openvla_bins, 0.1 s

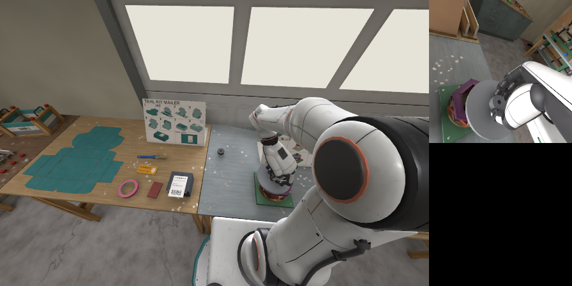R 278 146 673, -1 65 76, 63 59 -50, 29, tips 22 42 176, 34 93 178, 9 93 177, -14 61 80, -31 59 72. Base. Camera 799, 0 -65 -76

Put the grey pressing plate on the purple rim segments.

139 126 131 128 129 128 28 128 128 128 128 128 128 128 128 128 128 128 128 128 128 128 128 128 128
